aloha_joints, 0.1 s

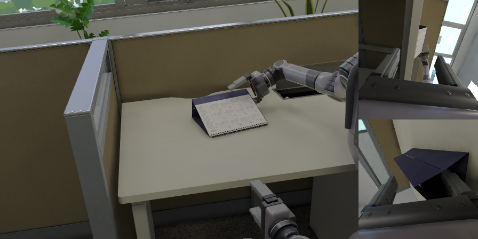R joints -36 52 67 52 -63 77 5, 239 -745 63, 90 13 -41, -40 -6 -91, 94. L joints 28 7 -73 84 -50 13 -12, 335 -202 6, 15 -99 -1, -1 -1 100, 76. Torso joints 273. Camera 581 556 618, -8 -90 -43, -99 12 -8
[0.484, 0.122, -1.276, 1.474, -0.875, 0.219, -0.217, 0.80, -0.622, 0.916, 1.175, 0.916, -1.095, 1.349, 0.091, 1.00, 0.273]

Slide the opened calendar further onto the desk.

[0.484, 0.123, -1.277, 1.475, -0.875, 0.218, -0.217, 0.80, -0.686, 0.894, 1.245, 0.958, -1.087, 1.374, 0.113, 1.00, 0.273]
